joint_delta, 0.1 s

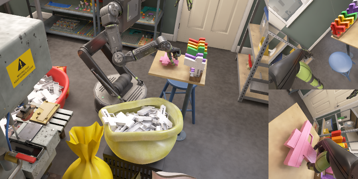R joints 34 29 -32 105 58 -73 -59, 511 -100 43, 47 -1 -88, 1 100 -1, 27, tips 15 18 124, 16 77 125, 6 44 66, -9 40 59, -21 40 53. L joints 90 89 -59 131 85 -85 42, 366 340 261, 0 0 -100, -100 0 0, 96, tips 15 12 123, 21 -106 124, 4 -106 125, -13 -107 122, -28 -104 102. Torso joints 332. Base. Camera 899 -1493 975, -34 68 -65, 88 48 4

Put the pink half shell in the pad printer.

R507500501504503492506485t502521495i502478495m500500498r500500499l500501499 B500500500
